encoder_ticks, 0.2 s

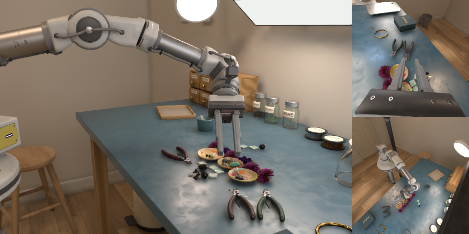R joints -29 71 4 42 -54 89 -62, 656 150 74, 20 -78 -59, -97 -26 1, 24. Torso joints 185. Camera 746 -500 329, -29 92 -27, 95 30 -1
1721,2860,2091,2528,1430,3058,1342,24,185

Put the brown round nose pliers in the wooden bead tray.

1733,2890,2086,2486,1424,3047,1324,24,185
